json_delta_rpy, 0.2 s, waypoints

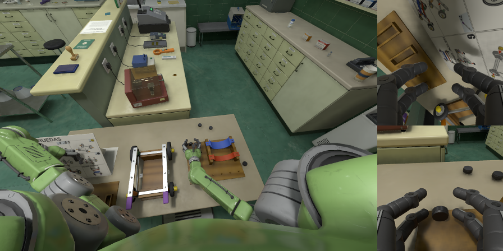R 463 -76 38, 92 -3 -40, -3 -100 0, 38, tips 18 -27 147, 18 27 146, -18 27 146, -18 -27 147. L 355 523 167, -8 -14 -99, 84 -54 0, 38, tips 18 27 146, 18 -27 146, -18 -27 146, -18 27 147. Base. Head -8 56. Camera 102 -8 787, 55 -8 -83, -14 -99 0

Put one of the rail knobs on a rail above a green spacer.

{"right": {"position": {"x": 2.9, "y": -0.3, "z": -4.6}, "grip": 0.28, "thumb": {"thumb_x": 0.0, "thumb_y": 3.0, "thumb_z": 0.0}, "index": {"index_x": 0.0, "index_y": -2.0, "index_z": 0.0}, "middle": {"middle_x": 0.0, "middle_y": -2.0, "middle_z": 0.0}, "ring": {"ring_x": 0.0, "ring_y": 3.0, "ring_z": 0.0}}, "left": {"position": {"x": -0.3, "y": 0.3, "z": 0.4}, "rotation": {"roll": 0.3, "pitch": -0.1, "yaw": 0.0}, "grip": 0.32, "index": {"index_x": 0.0, "index_y": -1.1, "index_z": 0.2}, "middle": {"middle_x": 0.0, "middle_y": -0.4, "middle_z": -0.2}, "ring": {"ring_x": 0.0, "ring_y": -0.1, "ring_z": 0.1}}, "base": {"forward": 0.7, "left": -0.8, "turn_left": 0.0}, "head": {"pan": 0.1, "tilt": 0.0}}
